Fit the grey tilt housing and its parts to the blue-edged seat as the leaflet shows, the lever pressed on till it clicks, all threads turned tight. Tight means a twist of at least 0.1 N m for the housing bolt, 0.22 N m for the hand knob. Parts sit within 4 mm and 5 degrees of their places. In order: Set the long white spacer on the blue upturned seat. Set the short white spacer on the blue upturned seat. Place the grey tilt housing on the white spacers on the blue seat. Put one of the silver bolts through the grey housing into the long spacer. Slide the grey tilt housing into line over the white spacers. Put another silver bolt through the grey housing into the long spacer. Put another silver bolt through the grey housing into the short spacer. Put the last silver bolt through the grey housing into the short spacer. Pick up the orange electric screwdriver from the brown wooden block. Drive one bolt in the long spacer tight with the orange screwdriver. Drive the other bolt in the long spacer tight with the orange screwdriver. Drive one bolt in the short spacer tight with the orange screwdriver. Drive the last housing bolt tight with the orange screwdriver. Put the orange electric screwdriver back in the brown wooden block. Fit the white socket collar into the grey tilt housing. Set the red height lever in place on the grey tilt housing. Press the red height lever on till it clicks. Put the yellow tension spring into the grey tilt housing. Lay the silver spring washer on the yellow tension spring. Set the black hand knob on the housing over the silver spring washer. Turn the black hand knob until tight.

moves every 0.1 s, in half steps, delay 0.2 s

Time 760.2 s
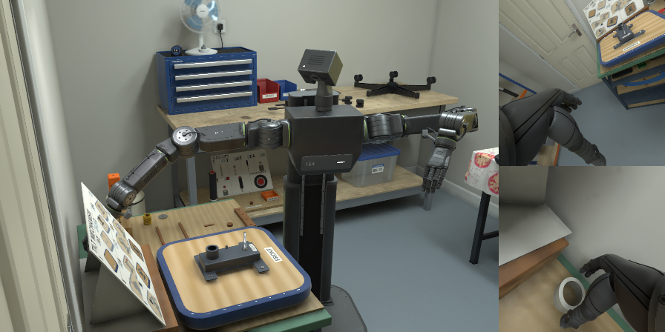C522 R366715598500600500412500453074t513496604i520582606m505582605r492534555l482533550e436639655 L637653588500600500562500579081t513510603i518411604m503410605r489410602l476412586e693624666

R501516504
R500508502
hold
hold
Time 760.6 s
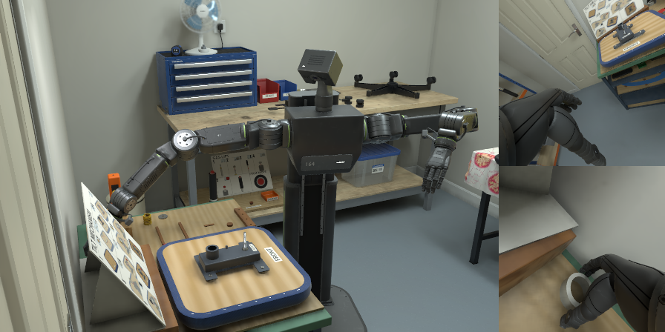C522 R366720598500600500412500453074t513496604i520582606m505582605r492534555l482533550e437640652 L637653588500600500562499578081t513510603i518411604m503410605r489410602l476412586e693624666

hold
hold
Rt500506500i500497500m500495500
hold
Ri500497500
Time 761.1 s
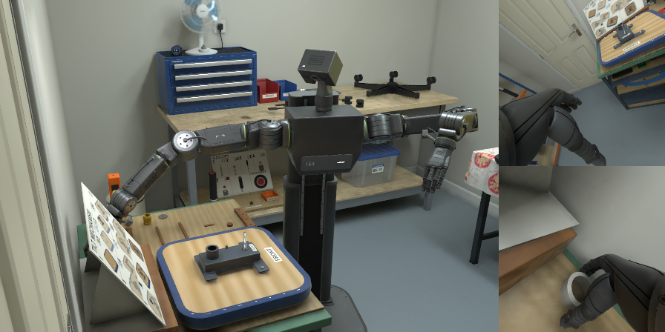C522 R366720598500600500412500453072t513497604i520582606m505582605r492534555l482533550e437640651 L637653588500600500562500579081t513510603i518411604m503410605r489410602l476412586e693624666

Rt500505500i500497500m500495500
Rt500505500i500497500m500495500
Rt500505500m500495500
Rt500505500i500497500m500495500
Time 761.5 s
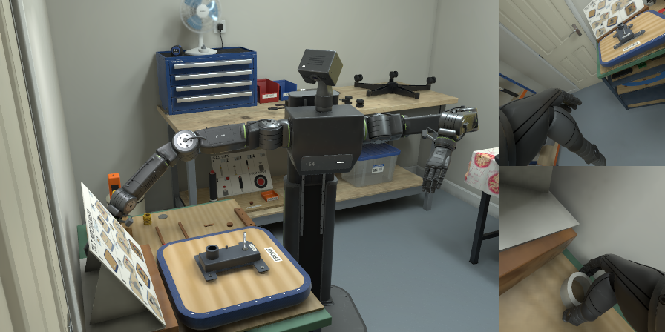C522 R366720598500600500412500453060t513504604i520577606m505575605r492534555l482533550e437640651 L637653588500600500562499578081t513510603i518411604m503410605r489410602l476412586e693624666

Rt500505500i500497500m500495500
Rm500495500
Rt500499500i500497500m500500499
Ri500497500m500501500
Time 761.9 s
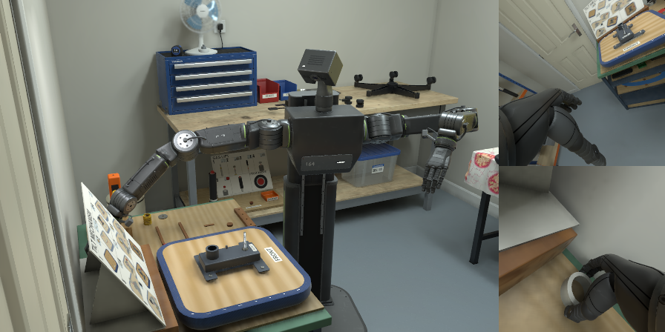C522 R366720598500600500412500453053t513508604i520574606m505571606r492534555l482533550e437640651 L637653588500600500562499578081t513510603i518411604m503410605r489410602l476412586e693624666

hold
Ri500497500
hold
Ri500496500
Rt500506500i500499500m500497500
Rt500513500i500497500m500494499r500500498l500500498
Rt501518498i499495499m500492498l501500498
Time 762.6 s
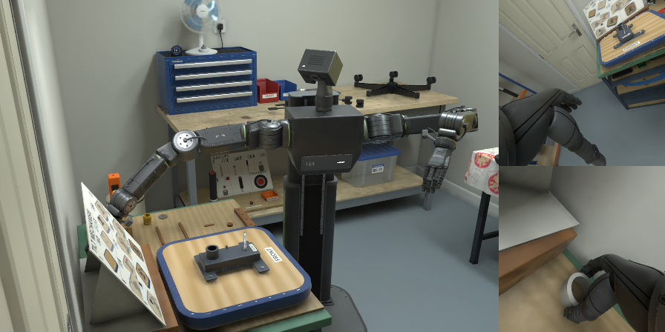C522 R366720598500600500412500453053t513506604i520570606m505572606r492534555l482533550e437640651 L637653588500600500562499578081t513510603i518411604m503410605r489410602l476412586e693624666

Rt501515498i499493499r500500497
Rt501515498i499492499m500492498l501501498
R502494501m500491499r500500498
R502488501m500492499r500500498l500500498
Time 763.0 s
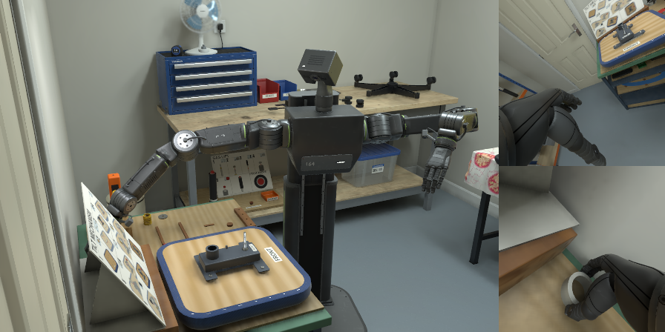C522 R366720598500600500412500453049t513509604i520571605m505571605r492534553l483533548e437640651 L637653588500600500562499579081t513510603i518411604m503410605r489410602l476412586e693624666

R502474501r500500498l500500498
R503456503
R509436504r500500498l500500498e493480547 Le498500500
R521420509500496500500
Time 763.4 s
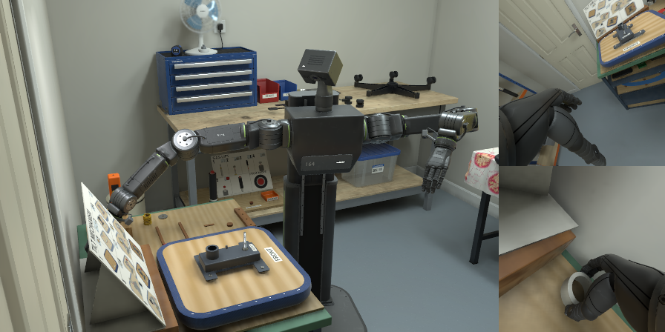C522 R366717598500600500412500453049t513509604i520571605m505571605r492534551l482534545e436639654 L637653588500600500562499578081t513510603i518411604m503410605r489410602l476412586e693624666

R543412514502492500500
R567410523500486500500t500515499r500501498l500501499
R591416529500482500500
R609424535500478500500e514472618
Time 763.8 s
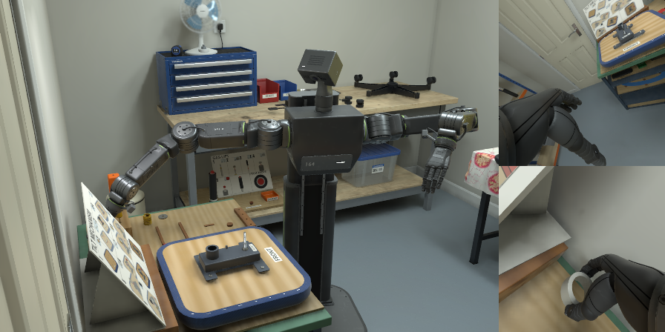C522 R372704600500600501414501450049t513509604i520571605m505571605r492534549l482534544e436634667 L637653588500600500562499578081t513510603i518411604m503410605r489410602l476412586e693624666

R620432537500476498500e521476612
R626438537500476498500e528476606
R629444531500474498500r499501499l500501499e528478590
R630450518501472498500e525482568
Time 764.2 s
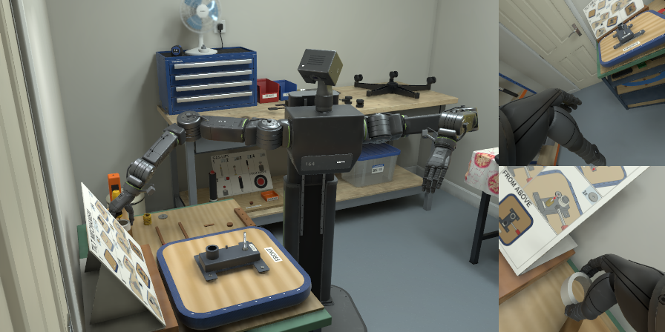C522 R389693605499600500420500440049t513509605i520570605m505571605r492534548l482534543e439629685 L637653588500600500562499578081t513510603i518411604m503410605r489410602l476412586e693624665

R629456496501470496500 L502498501
R627466473501468496500
R626474453501466496500
R627480438499464496500
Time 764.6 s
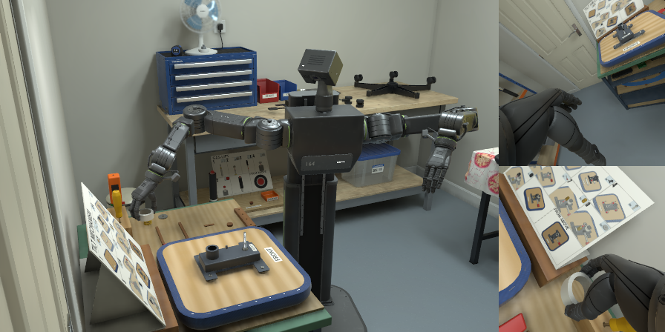C522 R410685605499600501431500428049t513509605i520570605m505571605r491535547l482535542e442627694 L637653588500600500562500579081t513510603i518411604m503410605r489410602l476412586e693624665

R628484432499462496500
R624486427499462496500e481514445
R619488424501462498500
R613490415500464498500
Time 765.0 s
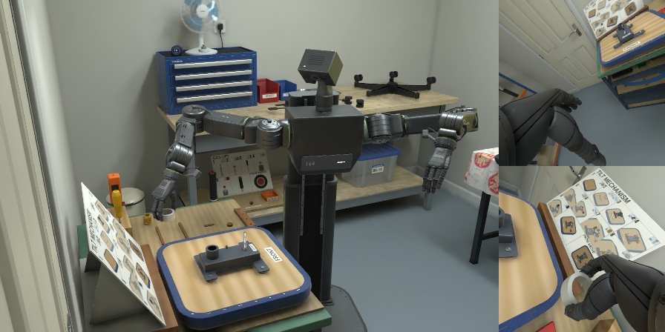C522 R430681594499600500447500415049t513509605i520570605m505571605r491535547l482535542e440627689 L637653588500600500562500579081t513510603i518411604m503410605r489410602l476412586e693624665

R607496408500466498500
R602500401500466498500
R597504398500466500500
R593506399498468500500
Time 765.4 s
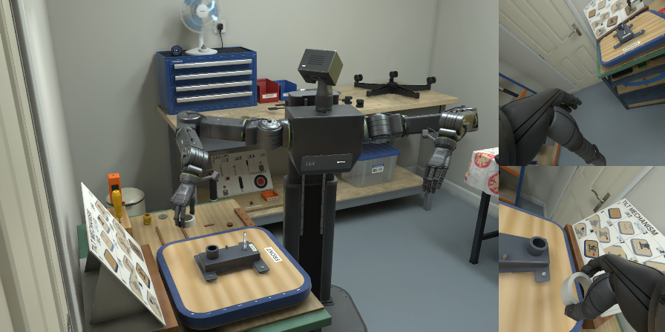C522 R447680579500600501464501407049t513509605i520570605m505571605r491535547l482535542e436629674 L637653588500600500562500579081t513510603i518411604m503410605r489410602l476412586e693624666

R583512410498472500500
R568520426498476499500
R549524447498484499500
R530524470498490499500
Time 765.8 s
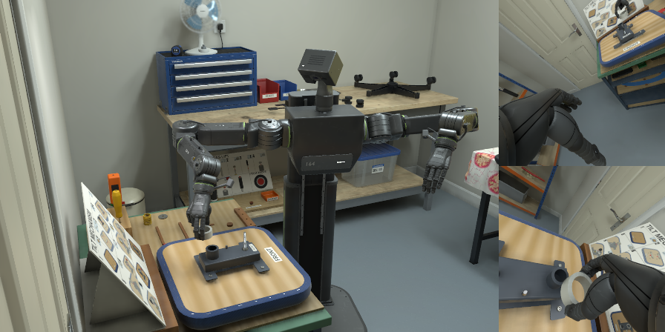C522 R461682564500600501481501402049t513509605i520570605m505571605r491535547l482535542e436633656 L637653587500600500562500579081t513510603i518411604m503410605r489410602l476412586e693624666

R515520486
R505512497500498500500
hold
hold
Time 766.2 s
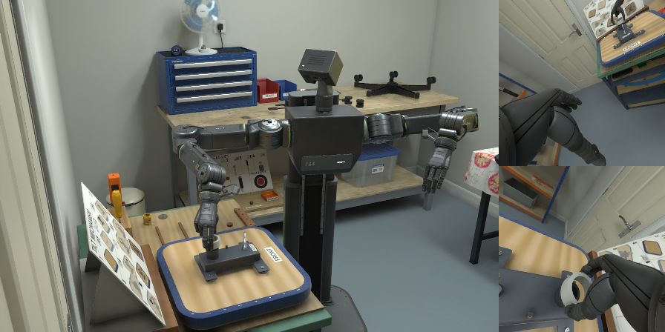C522 R465686559500600500485500401049t513509605i520570605m505571605r491535547l482535542e437634651 L637653588500600500562500578081t513510603i518411604m503410605r489410602l476412586e693624666

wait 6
R502500501499500502500
R504502501499500504500
R504506501
R502510501
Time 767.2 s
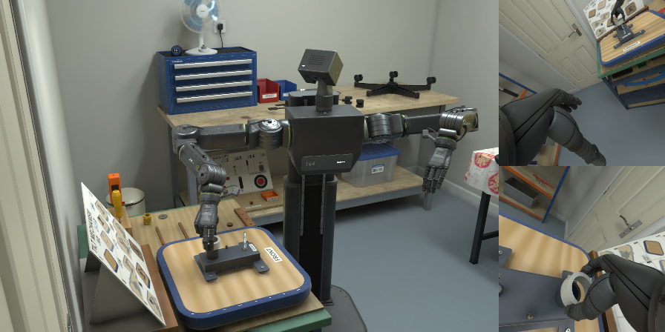C522 R465686559500600500485500401049t513509605i520570605m505571605r491535547l482535542e437634651 L637653588500600500562500578081t513510603i518411604m503410605r489410602l476412586e693624666

R500512502
R500512502
R500516502
R500520502
